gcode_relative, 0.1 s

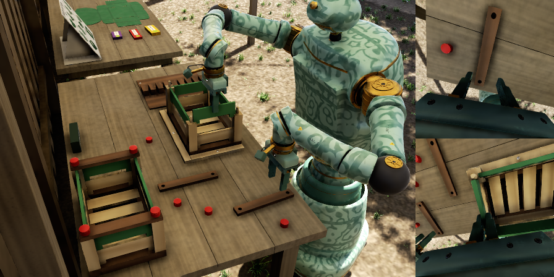R 511 -60 168, 0 7 -100, 0 -100 -7, 7. L 418 239 66, 0 0 -100, 6 -100 0, 54. Base. Camera 918 1011 869, -27 -76 -59, -94 34 0

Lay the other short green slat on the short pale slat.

T1 G91 G1 X0.7 Y1.0 Z0.2 A-0.4 B-0.1 C0.2 S0.0
